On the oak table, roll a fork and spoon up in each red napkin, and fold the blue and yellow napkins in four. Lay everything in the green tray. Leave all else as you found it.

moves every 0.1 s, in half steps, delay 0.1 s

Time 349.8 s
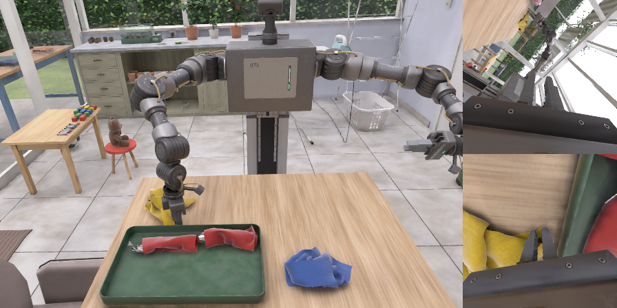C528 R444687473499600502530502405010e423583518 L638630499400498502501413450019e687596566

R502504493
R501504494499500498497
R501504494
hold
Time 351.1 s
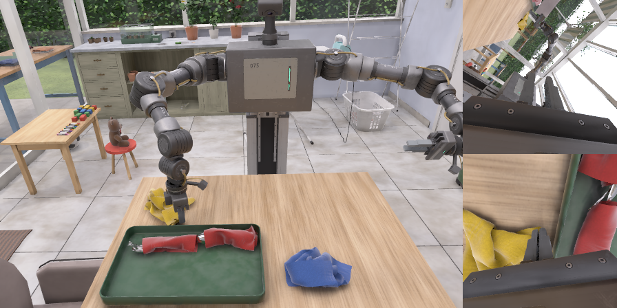C528 R448681473500600502530502404002e423580518 L638630498400498502501413450019e687597566

R527458511499506493500
R529458513499506493500
R530460514499506493500
R527464511499506493500
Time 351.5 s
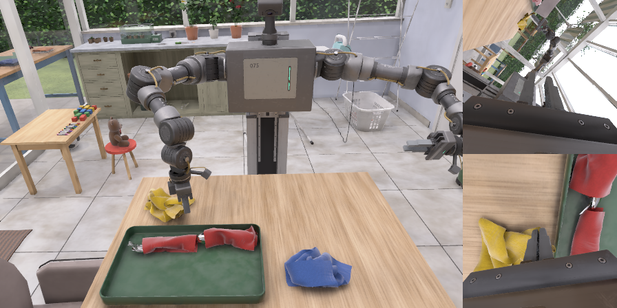C528 R453672475504600501525500403002e420575520 L638630498400498502501413450019e687597566

R525470511499506496500
R518478509499504496500
R514484507
R508492504500502497500
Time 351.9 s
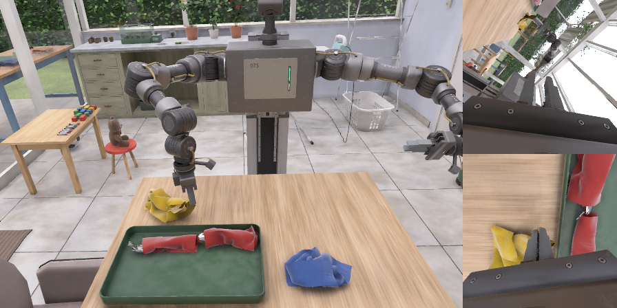C528 R458666477508600500522498402002e418572522 L638630498400498502501413450019e687597566

hold
hold
hold
hold
hold
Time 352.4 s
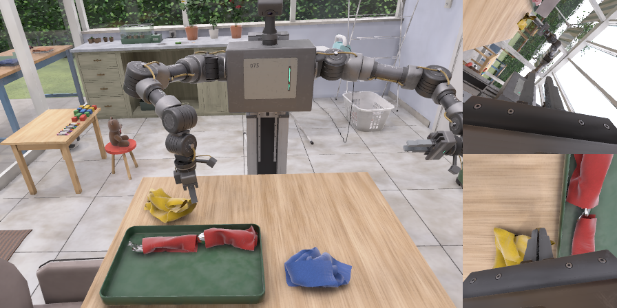C528 R459665477509600500521498402002e418572522 L638630498400498502501413450019e687597566

hold
R500502500
hold
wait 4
R505486503500500500492
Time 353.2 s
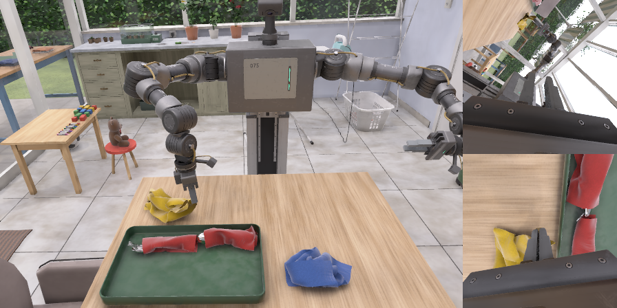C528 R459665477509600500521498402002e418572522 L638630498400498502501413450019e687597566

R512470508499502498500
R520452515499504496500e496466508
R524442519501506494500e493464511
R527432520501506494500e495460512
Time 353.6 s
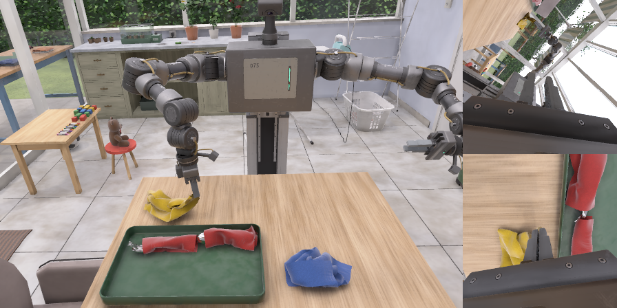C528 R462659479511599499519497402002e417569523 L638630498400498502501413450019e687596566

R529430520502506493500
R532428520502506493500
R532426520502506493500
R532426520501506494500
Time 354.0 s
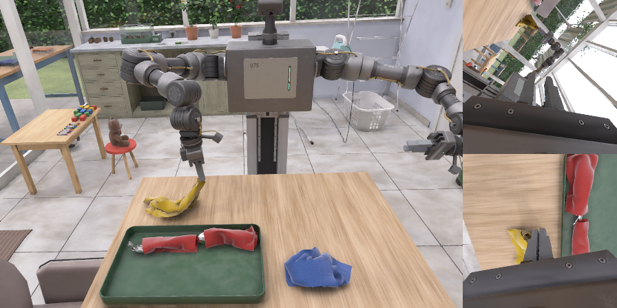C528 R468645483515599499515497401002e416561526 L638630498400498502501413450019e687596566

R531426519501506494500
R531426519501506494500
R531426519502506493500e506450516
R532428517502506493500e509438521
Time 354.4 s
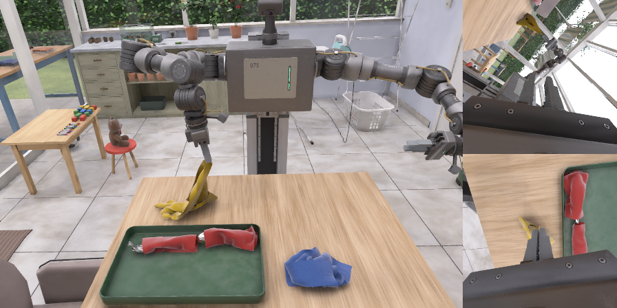C528 R474630487518598499511497401002e416554528 L638630498400498502501413450019e687596566

R532426517501504492500
R532426517501504492500
R531426516501504492500
R530428514501504492500
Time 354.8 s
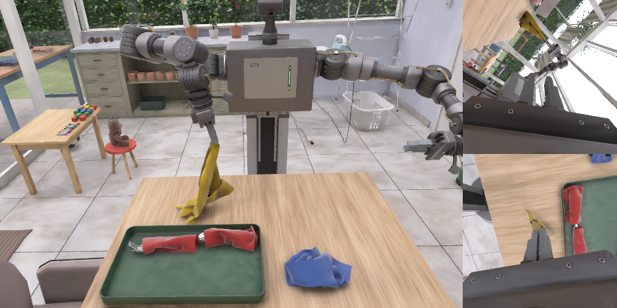C528 R480615490524597499507497400002e417544532 L638630498400498502501413450019e687596566

R531428516501504492500
R534426516501504492500
R534426516502504490500e511464517
R533426514502504490500e512458521
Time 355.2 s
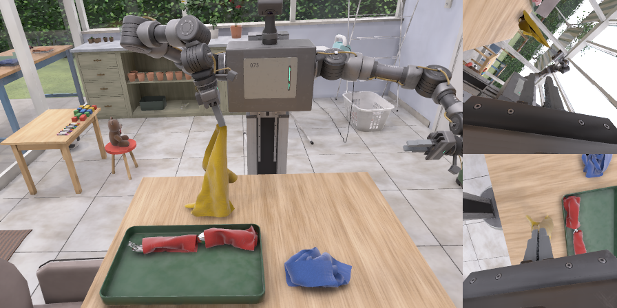C528 R487601494529596498504497400002e418538535 L638630498400498502501413450019e687596566

R530426514501504492500e515452527
R533426514501504492500e515456524
R533426514501504492500e515464521
R533426514501504492500e514468517
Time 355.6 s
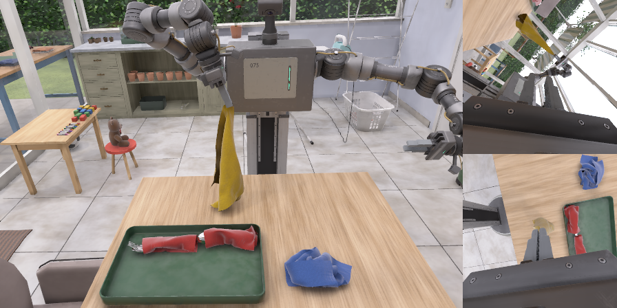C528 R493586497535594499501498400002e421529539 L638630498400498502501413450019e687596566

R531426513501504492500e516472516
R533424512501504492500e517472514
R533426512502504490500e520472515
R533426512502504490500
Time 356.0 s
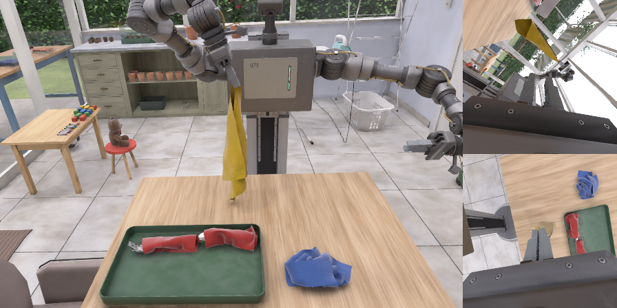C528 R499571499540592498499499400002e424523543 L638630498400498502501413450019e687596566

R533428512501504492500
R530434511499504493500
R525444508499504493500
R518458506501502494500
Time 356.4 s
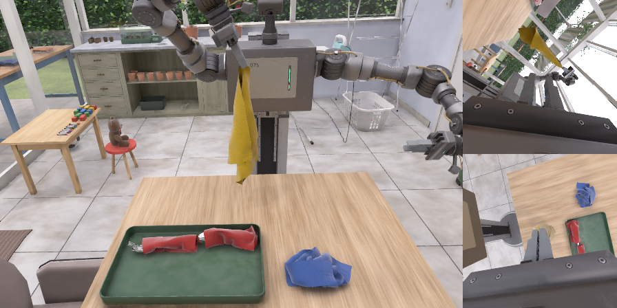C528 R506558501545589497496499400002e429517545 L638630498400498502501413450019e687596566

R511470504502502496500e511482514
R507484502
R501494502
hold
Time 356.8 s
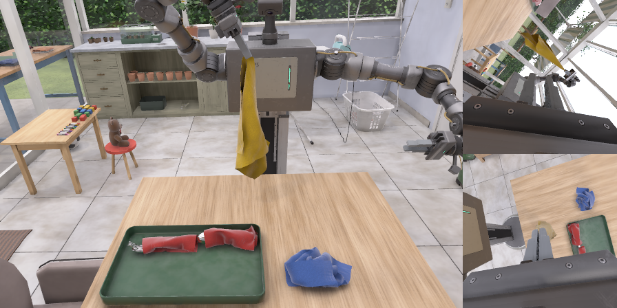C528 R508553502547588498495500400002e432514548 L638630498400498502501413450019e687596566

hold
hold
R500500500
hold
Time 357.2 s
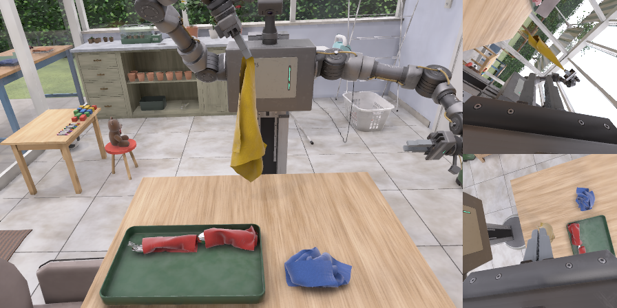C528 R508552502547588498495500400002e432514548 L638630498400498502501413450019e687596566

hold
hold
hold
hold
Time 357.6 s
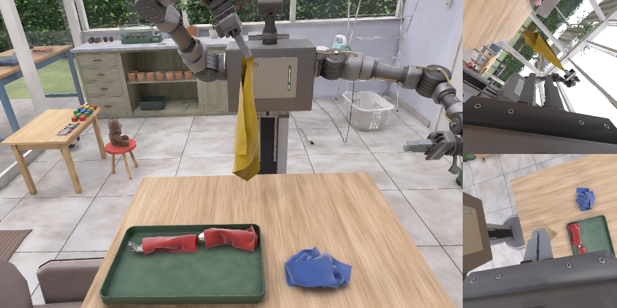C528 R508552502547588498495500400002e432514548 L638630498400498502501413450019e687596566

hold
hold
hold
hold
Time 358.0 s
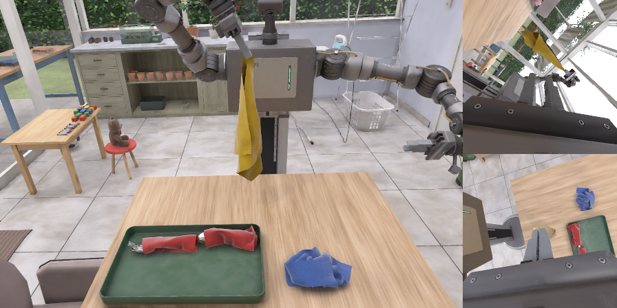C528 R508552502547588498495500400002e432514548 L638630498400498502501413450019e687596566

hold
hold
hold
hold
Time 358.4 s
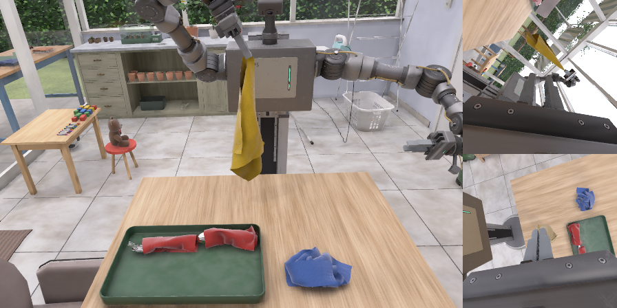C528 R508552502547588498495500400002e432514548 L638630498400498502501413450019e687596566

hold
hold
hold
hold
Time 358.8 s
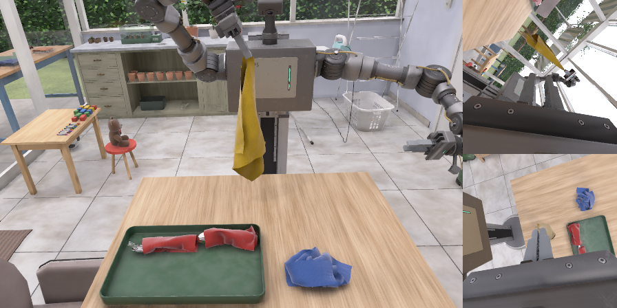C528 R508552502547588498495500400002e432514548 L638630498400498502501413450019e687596566

hold
hold
hold
hold
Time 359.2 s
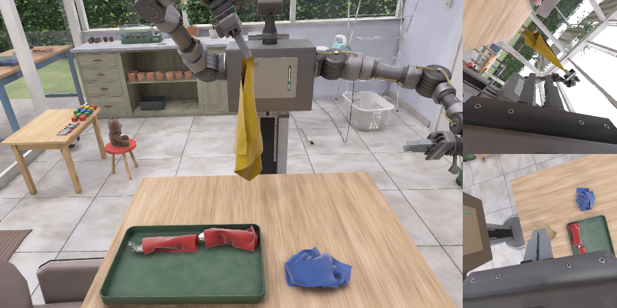C528 R508552502547588498495500400002e432514548 L638630498400498502501413450019e687596566

hold
hold
hold
hold
